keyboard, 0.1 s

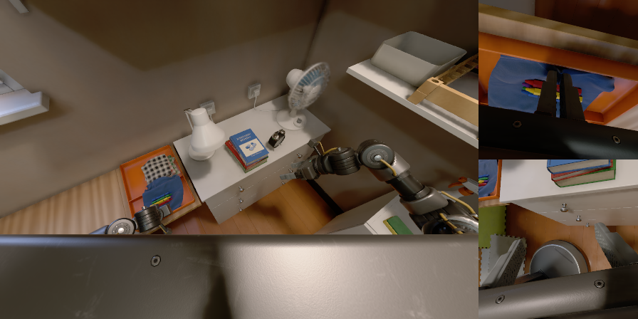R 209 595 314, -60 76 23, 65 30 69, 90. L -365 788 189, -19 92 33, -87 0 -50, 6. Base. Head 0 58. Camera 845, 0 85 53, 100 0 0

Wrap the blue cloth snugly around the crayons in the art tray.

L> a1 r3 w1 k1 l1 x1
